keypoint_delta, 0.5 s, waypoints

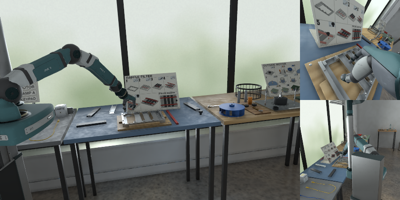R -170 481 1483, -15 96 24, 83 -1 56, 29, tips 15 16 124, 15 77 126, 6 44 74. Base. Camera 573, -2 27 96, 100 6 0

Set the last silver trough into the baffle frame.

R434495535559510421529511460t500500500i500500500m499500500 B500500500
